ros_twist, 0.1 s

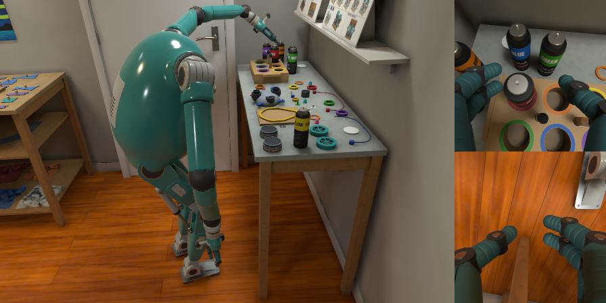R 41 -310 314, -1 -1 -100, -1 100 -1, 30, tips 0 -24 145, 12 23 147, -12 23 147. L 731 487 1017, 70 -19 -68, -28 -96 -2, 65, tips 0 42 145, 12 -40 147, -12 -41 147. Base. Camera -216 -1256 1435, 29 81 -51, 93 -36 -4

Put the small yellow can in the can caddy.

right_twist: {linear: {x: 0.000, y: 0.000, z: 0.000}, angular: {x: 0.00, y: 0.00, z: 0.00}}
right_gripper: {position: 0.029}
right_thumb: {thumb_x: 0.000, thumb_y: 0.000, thumb_z: 0.000}
right_index: {index_x: 0.000, index_y: 0.000, index_z: 0.000}
right_middle: {middle_x: 0.000, middle_y: 0.000, middle_z: 0.000}
left_twist: {linear: {x: -0.093, y: -0.208, z: 0.037}, angular: {x: 0.05, y: 0.02, z: -0.48}}
left_gripper: {position: 0.066}
left_thumb: {thumb_x: 0.000, thumb_y: 0.000, thumb_z: 0.000}
left_index: {index_x: 0.000, index_y: 0.000, index_z: 0.000}
left_middle: {middle_x: 0.000, middle_y: 0.000, middle_z: 0.000}
cmd_vel: {linear: {x: 0.000, y: 0.000}, angular: {z: 0.00}}
